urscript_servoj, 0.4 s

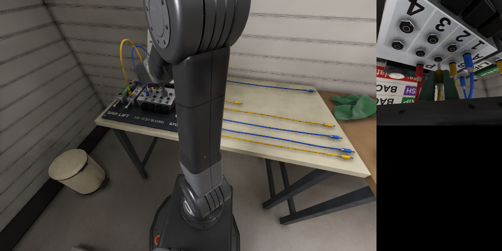R joints -45 18 99 -9 23 12, 492 323 101, 50 41 -76, -64 77 0, 13. Torso joints 287. Base. Head 13 48. Camera -93 19 506, 65 15 -74, 23 -97 0
servoj([-0.7852, 0.3176, 1.7220, -0.1487, 0.4064, 0.2095])
rq_move(224)
set_torso([0.287])
set_base([0.000, 0.000, 0.0000])
set_head([0.2280, 0.8386])

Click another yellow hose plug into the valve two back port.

servoj([-0.7833, 0.3285, 1.7340, -0.1550, 0.3836, 0.2147])
rq_move(254)
set_base([0.000, 0.000, -0.0002])
